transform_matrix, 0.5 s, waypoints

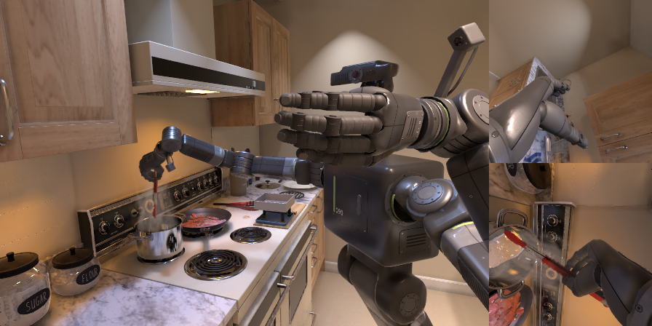R 580 -541 328, -16 -69 -70, 99 -10 -12, 5, tips 15 33 123, 21 54 125, 3 52 123, -12 51 120, -27 50 108. L 395 371 578, 83 -53 17, -55 -83 11, 96, tips 15 12 123, 21 -106 124, 4 -106 125, -13 -107 122, -28 -104 102. Base. Camera 550 687 567, -26 -95 -16, -96 27 -4
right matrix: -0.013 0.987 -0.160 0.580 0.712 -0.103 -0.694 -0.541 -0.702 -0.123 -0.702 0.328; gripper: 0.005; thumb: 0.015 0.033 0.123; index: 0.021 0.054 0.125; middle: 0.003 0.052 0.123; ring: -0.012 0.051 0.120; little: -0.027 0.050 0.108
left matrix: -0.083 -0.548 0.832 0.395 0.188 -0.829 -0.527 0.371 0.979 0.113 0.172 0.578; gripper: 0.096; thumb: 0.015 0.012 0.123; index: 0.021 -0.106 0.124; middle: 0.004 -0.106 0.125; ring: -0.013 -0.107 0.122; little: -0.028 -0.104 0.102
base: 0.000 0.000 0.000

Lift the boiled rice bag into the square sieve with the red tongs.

right matrix: -0.012 0.987 -0.159 0.580 0.713 -0.103 -0.694 -0.541 -0.701 -0.122 -0.702 0.328; gripper: 0.000; thumb: 0.014 0.076 0.098; index: 0.019 0.027 0.110; middle: 0.006 0.037 0.113; ring: -0.011 0.044 0.116
left matrix: -0.083 -0.548 0.832 0.395 0.190 -0.829 -0.527 0.371 0.978 0.114 0.172 0.578
